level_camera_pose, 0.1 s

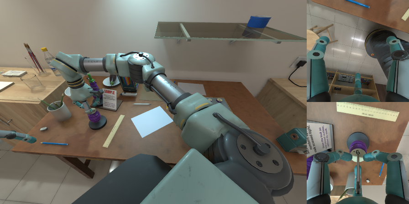R -319 428 400, 0 100 0, -57 0 -82, 29, tips 0 -23 131, 19 11 130, -19 11 130. L -449 337 126, 0 100 0, 75 0 66, 142, tips 0 82 147, 71 -41 147, -71 -41 147. Base. Head -41 43. Camera 547, 0 69 73, 100 0 0
R420607350500600500443500418029t500500500i500500500m500500500 L388584282500600500575500566142t500500500i500500500m500500500 B500500500 E500500

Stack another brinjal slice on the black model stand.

R420610350500600500443500418052t500489504i510506505m489506505
